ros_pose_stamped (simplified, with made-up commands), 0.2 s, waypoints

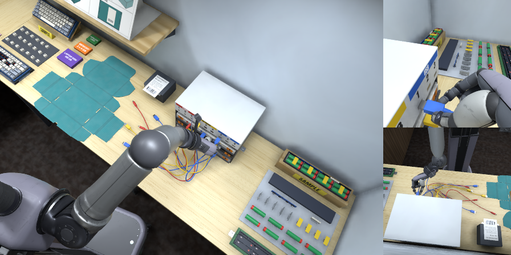R 520 -412 191, 67 -19 -71, -38 -92 -11, 4, tips 10 28 104, 13 52 105, 6 38 52, -8 36 47. Base. Camera 81 -424 1130, 44 12 -89, 36 -93 5
pose: {position: {x: 0.5202, y: -0.4122, z: 0.1907}, orientation: {x: 0.904, y: -0.198, z: 0.377, w: 0.024}}
gripper: {position: 0.0039}
thumb: {thumb_x: 0.0101, thumb_y: 0.0284, thumb_z: 0.1043}
index: {index_x: 0.0130, index_y: 0.0519, index_z: 0.1054}
middle: {middle_x: 0.0056, middle_y: 0.0379, middle_z: 0.0523}
ring: {ring_x: -0.0083, ring_y: 0.0359, ring_z: 0.0468}
base: {forward: 0.0000, left: 0.0000, turn_left: 0.000}

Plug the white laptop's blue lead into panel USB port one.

pose: {position: {x: 0.5240, y: -0.4136, z: 0.1909}, orientation: {x: 0.904, y: -0.198, z: 0.378, w: 0.024}}
gripper: {position: 0.0000}
thumb: {thumb_x: 0.0122, thumb_y: 0.0390, thumb_z: 0.1013}
index: {index_x: 0.0146, index_y: 0.0415, index_z: 0.1023}
middle: {middle_x: 0.0056, middle_y: 0.0380, middle_z: 0.0523}
ring: {ring_x: -0.0083, ring_y: 0.0359, ring_z: 0.0467}
base: {forward: 0.0000, left: 0.0001, turn_left: 0.000}
